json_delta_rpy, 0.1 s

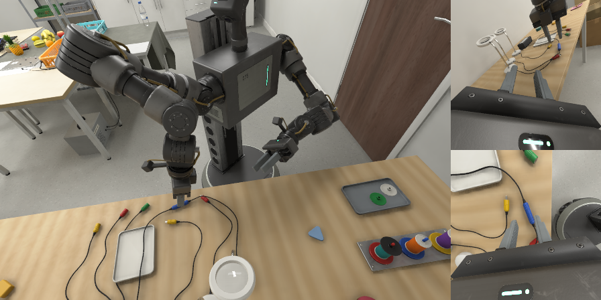R 272 -532 63, -10 -23 -97, -87 50 -3, 34. L 405 -302 102, -2 -99 -11, -77 8 -64, 35. Camera 650 -630 630, -53 43 -73, 70 71 -9

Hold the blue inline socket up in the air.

{"right": {"position": {"x": -2.7, "y": -0.6, "z": -0.9}, "rotation": {"roll": -0.8, "pitch": 1.2, "yaw": 2.1}, "grip": 0.30}, "left": {"position": {"x": -1.7, "y": -4.5, "z": -0.9}, "rotation": {"roll": 0.2, "pitch": -0.4, "yaw": 0.1}}}
